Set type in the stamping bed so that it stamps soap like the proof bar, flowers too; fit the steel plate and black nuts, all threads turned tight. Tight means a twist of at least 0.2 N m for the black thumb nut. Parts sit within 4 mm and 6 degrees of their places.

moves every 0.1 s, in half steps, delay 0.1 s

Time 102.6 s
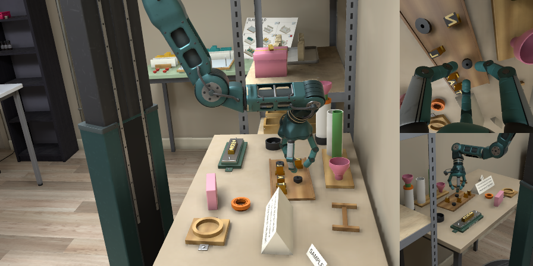C521 R561645533501600501551500414038t500473653i524514653m476514653e502576521

hold
R500500500
hold
hold
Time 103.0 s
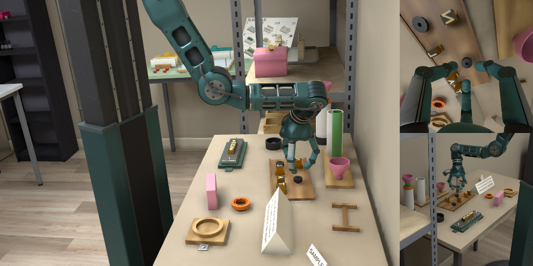C521 R561646533500600500550500413038t500473653i524514653m476514653e505575521

R500506500e500508500
R500514500e500516500
R500514500e500516500
R500506500
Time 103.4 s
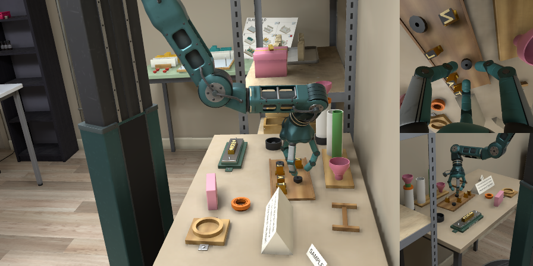C521 R561648533500600500550500413038t500473653i524514653m476514653e505577521

hold
hold
hold
R500508500
R500518500
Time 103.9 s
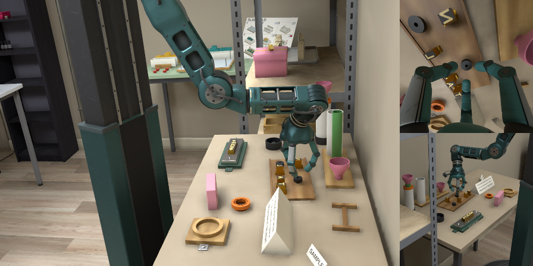C521 R561648533500600500550500413038t500473653i524514653m476514653e505578521

R500526500
R500528500
R500524500
R500520500t500504500i497498500m503498500
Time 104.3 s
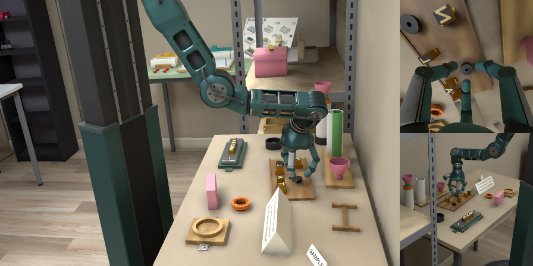C521 R561653533500600500550500413038t500473653i524514653m476514653e506577521

R500512500t500506500i495497500m505497500
Rt500506500
R500502500t500506500i495497500m505497500
Rt500506500i495497500m505497500
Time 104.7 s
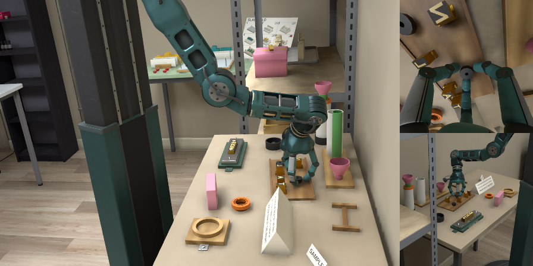C521 R561656533500600500550500413029t500478653i520512653m480511653e507577521

Rt500506500i495497500m505497500
Rt500502499i498499499m502499499
Rt500506496i492495495m508495495
Rt500511494i486492492m514492492
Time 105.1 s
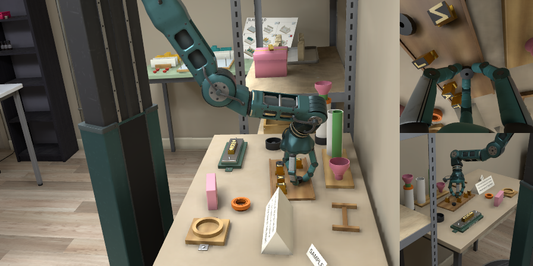C521 R561656533500600500550500413023t500481653i518510653m483510653e508577521

Rt500514493i483490490m517490490
Ri484491491
R500498500
R500490500t500512494
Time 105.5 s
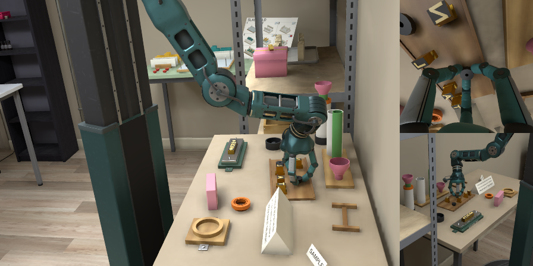C521 R561656533500600500550500413020t500483652i516509652m483510652e507577521

R498478499
R498462504502498496500
R497450512502494492500
R488444530505486480500
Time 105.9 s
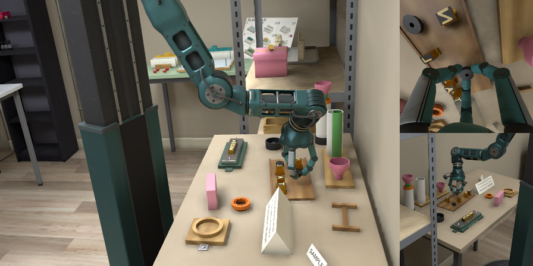C521 R561650533502600501551500414020t500483652i516509652m483510652e505578521

R480446548511478468500
R465452570515470454500
R454458587517462446500
R445474598516458443500
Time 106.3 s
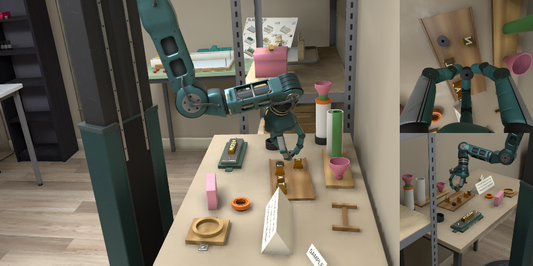C521 R556639546528595512565490424020t500483652i516509652m483510652e488583523

R442490603515456445500
R442502608510454456500
R444510609501452470500
R448510610493450488500
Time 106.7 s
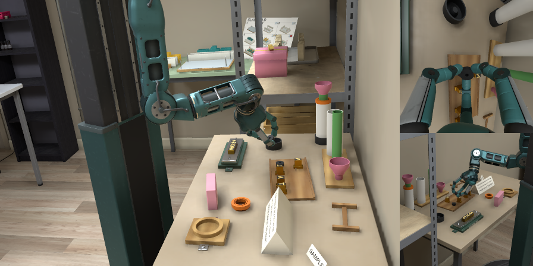C521 R544636569553578533579469448020t500483652i516509652m483510652e466585522

R453510613484450506500
R459514615472452522500
R458516613460454532500
R461514601456462532500
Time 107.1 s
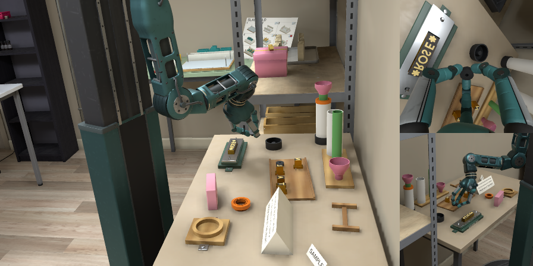C521 R533639594534587536594470485020t500483652i516509652m483510652e475585527

R464512585454468531500i484492492
R465510570458474529500
R465506554464478525500
R472504535474484518500i484492492m517490490
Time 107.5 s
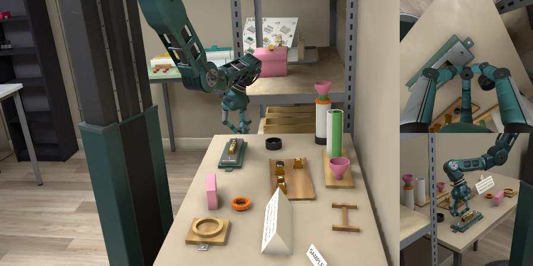C521 R524642611508599510599491514020t500483652i516509652m483510652e495576553

R483506516486492511500i484492492
R494506504495496506500i484492492
Ri484492492m517490491
R501500498500500500500i484493492
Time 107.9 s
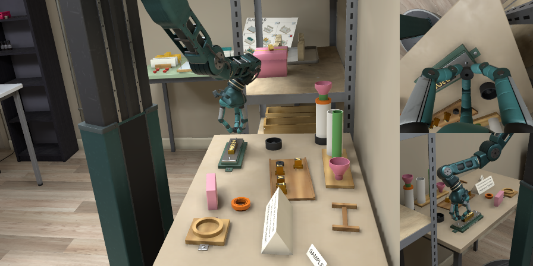C521 R521643614500600500598500520020t500483652i516509652m484510652e501567566

Ri484493492
Ri484493492
R497504501t500518491i477489487m524486485
R497508501t500520489i475487484m526485482
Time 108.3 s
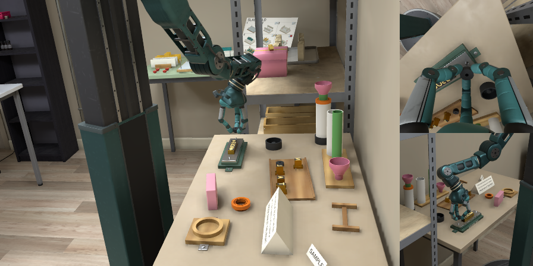C521 R521643614500600500598500520020t500483652i516509652m484510652e501567566

R498512499i475487484m527485482
R498516499i475487485
R499518502i475487484
R499516502i475487484
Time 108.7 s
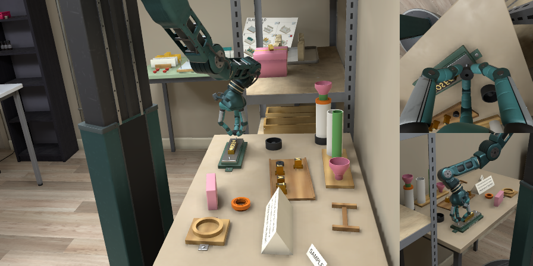C521 R520647614500600500598500520019t500484652i516509652m484509652e501566567

R500512500i475488485
R500510500i475488485
R500508500i475488485
R500506500i475488485
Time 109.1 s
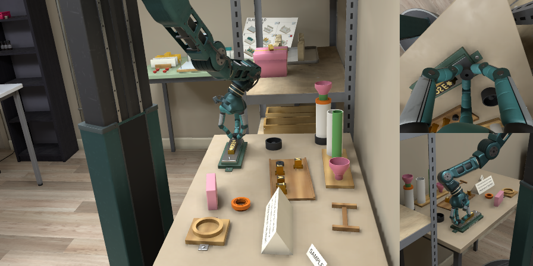C521 R520649614500600500598500520019t500484652i516509652m484509652e503565569

R500506500i475488485
R500506500i475488485
R499504502500526500500i475488484
R499504502501572498500i475488484
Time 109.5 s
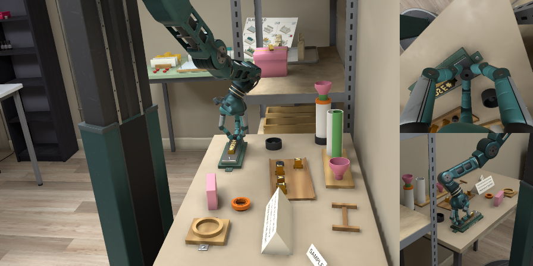C521 R520650614500600500598500518019t500484652i515509652m483510652e503564570

R500502500501604498500i475488485
R502502501502616501500i475489485
R502504501502618501500i475488485
R500504500500618500500t499519490i475489485
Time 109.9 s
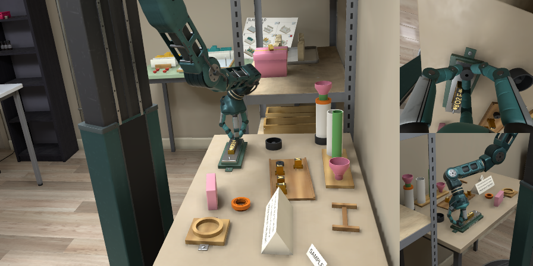C521 R520651614500600499583499445019t500484652i515509651m483510652e497574557

R501502498500616500500i475489485
R501504498503614499500i475489484
R500502500503590499500i475489484m527484481
R498502499503546499500i475489485m527485482
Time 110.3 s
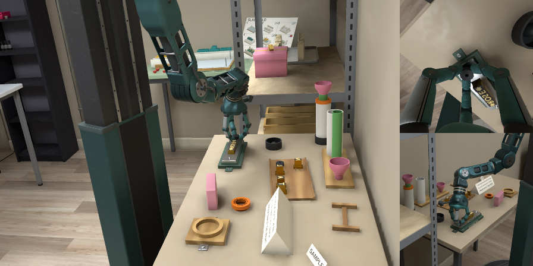C521 R521651614500600499515499401019t500484652i516509651m484510652e486581545

Rt499519490i474489485
Rt499519490i474489484
Rt499519490i474489484
R498500499t499519490i474489484
R498498499t499519490i474489484
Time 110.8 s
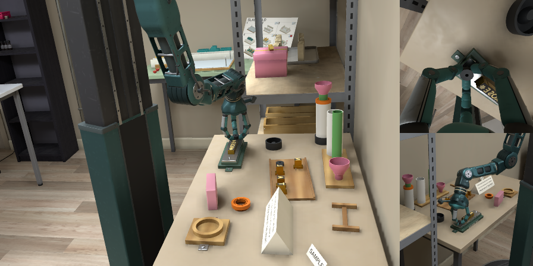C521 R521650614500600500503500400019t500484652i516509652m484509652e484582543

R498496499t499519490i474489484
Rt499519490i474489484m527484481
Rt499519490i474489484
Rt499519490i474489484
Rt499519490i474489484
Rt500511495i485494492m516491491
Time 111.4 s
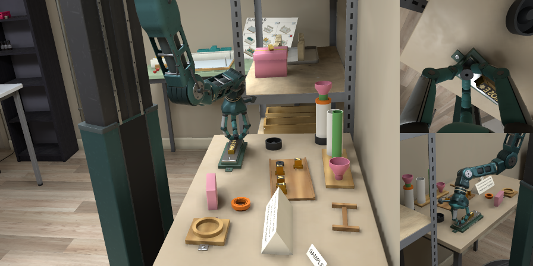C521 R521650614500600500503500400019t500483652i516509652m484509652e484582543

R500498500t500501500i498499500m502499500
R498494499493500501500t500499500i501500500m499500500
R499484497480500500500t500499500i501501500m499501500
R499480497470500499500t500499499i501501499m499501499
R499484497465500499500t500500499m498501500
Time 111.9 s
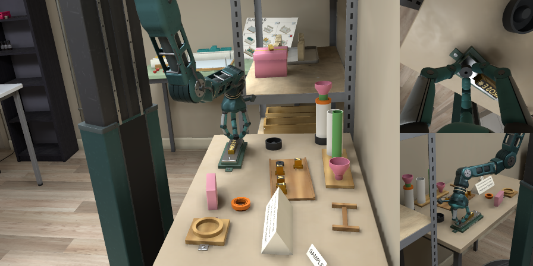C521 R521648614500600491503491400024t500479653i518510652m482510652e485581546

R509492491471496500500t500496498i504502500m496503500
R526496482485488499500t500496498i504502500
R532498469496482498500m497502500
R521500457500478500500t500500499i502501500
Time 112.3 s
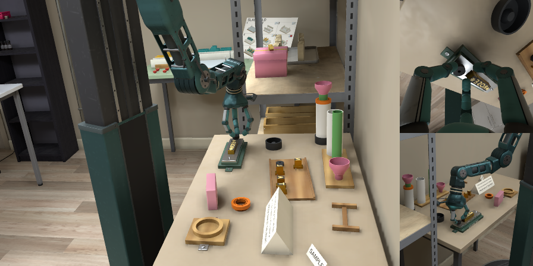C521 R524646611502597474509474404035t500472652i521512652m479512652e489577554

R499502455500478500500
R475504464500478500500t500503499
R455506483499476502500t500503500
R455504510497476501500
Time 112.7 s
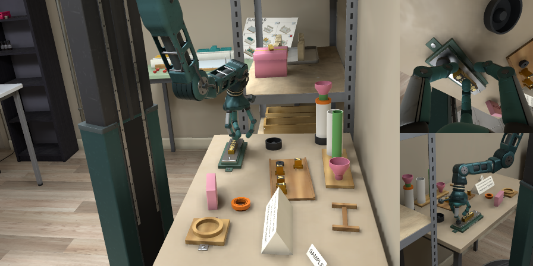C521 R523646604506597475524475406034t500475651i522513652m478513652e487580548

R473500534497478501500t500499502
R498500546500478500500t500498502
R522502542502478501500
R544502529502478501500t500495502
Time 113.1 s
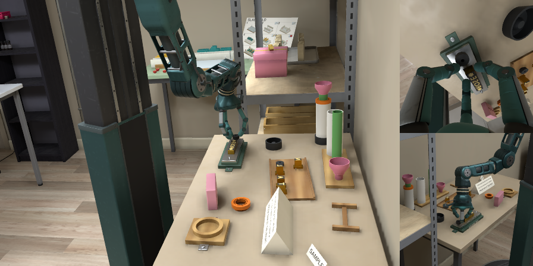C521 R519646610511596476540474412033t500477651i522513652m478513652e486579551

R550502506500478500500
R546502482500480500500t500497501
R528504465501480498500
R504504455500478500500
